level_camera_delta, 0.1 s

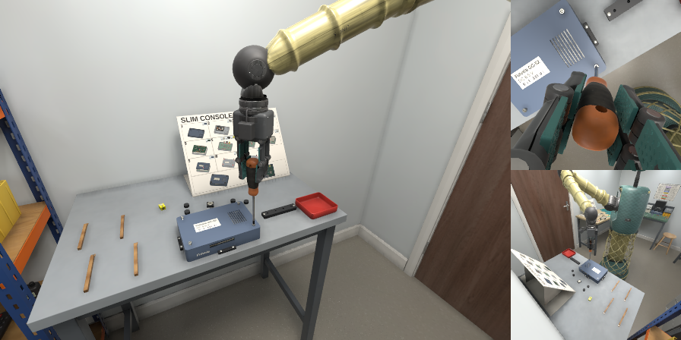R -3 257 518, 0 100 0, 92 0 -39, 31. Base. Camera 472, 0 44 90, 100 -1 0

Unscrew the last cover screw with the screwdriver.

R502503500500455500491 B500500500
